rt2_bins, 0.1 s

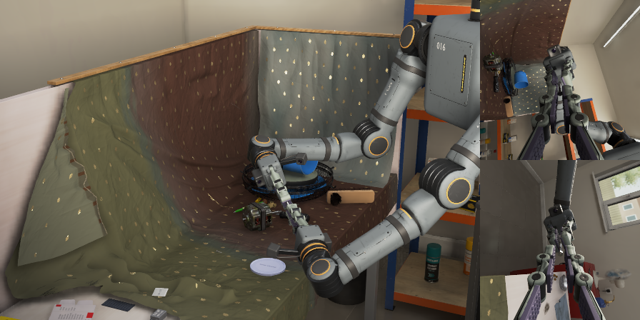R 519 -64 283, 6 97 -25, 37 21 91, 13. L 522 -9 269, -6 -97 25, 1 25 97, 6. Camera 1111 1415 906, -29 -90 -31, -95 31 -1

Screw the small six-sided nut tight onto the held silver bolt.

0 128 128 128 124 87 139 224 128 128 128 131 168 117 255
